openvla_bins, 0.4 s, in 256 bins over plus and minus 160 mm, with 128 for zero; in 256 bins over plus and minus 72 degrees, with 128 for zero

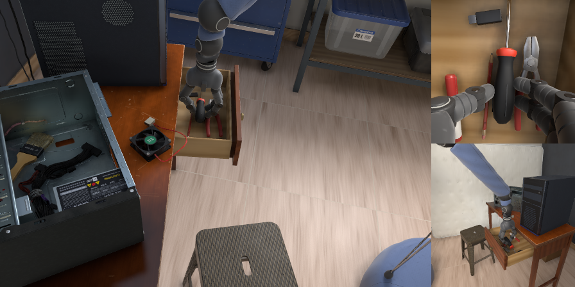R -51 -116 1280, -12 64 76, 99 10 8, 27, tips 0 -24 176, 15 24 177, -15 27 179. Camera 1470, 8 -66 -75

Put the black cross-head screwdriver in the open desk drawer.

129 128 129 126 128 128 19 128 128 128 128 128 128 128 128 128
